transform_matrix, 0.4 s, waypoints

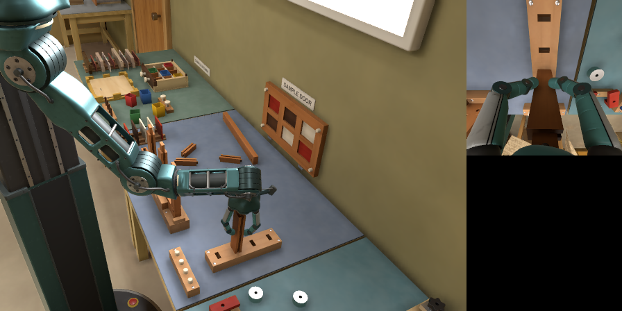R 372 358 117, -1 -4 -100, 67 -75 2, 26, tips 0 -20 152, 15 9 152, -23 13 152. Base. Camera 905 -250 939, -57 60 -57, 70 71 4
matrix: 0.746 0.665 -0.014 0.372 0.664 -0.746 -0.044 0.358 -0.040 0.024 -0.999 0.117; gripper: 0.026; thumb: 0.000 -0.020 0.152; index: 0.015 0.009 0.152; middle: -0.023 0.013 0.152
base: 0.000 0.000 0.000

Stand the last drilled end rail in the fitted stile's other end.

matrix: 0.747 0.665 -0.003 0.372 0.664 -0.747 -0.039 0.358 -0.028 0.027 -0.999 0.129; gripper: 0.000; thumb: 0.000 0.005 0.138; index: -0.014 -0.008 0.130; middle: 0.012 -0.007 0.129
